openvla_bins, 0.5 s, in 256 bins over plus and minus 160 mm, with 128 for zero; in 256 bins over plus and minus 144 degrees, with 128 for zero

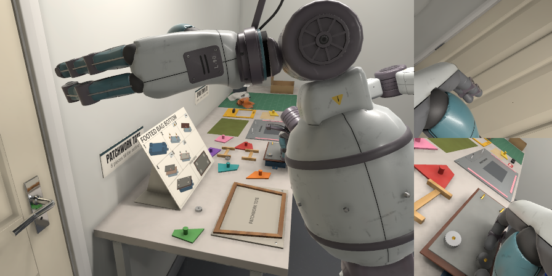R 354 89 1387, 1 93 37, 22 -36 91, 20, tips 24 30 133, 26 86 135, 9 54 91. L -119 -106 408, -73 -16 67, 65 -45 61, 119, tips 21 14 152, 30 -130 154, 6 -130 154. Base. Camera 636, -1 -93 -36

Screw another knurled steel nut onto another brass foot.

108 117 105 128 119 124 42 128 128 128 128 128 128 128 128 128 128 128 128 128 128 128 255 128 128 128 128 128 128 128 128 128 128 128 128
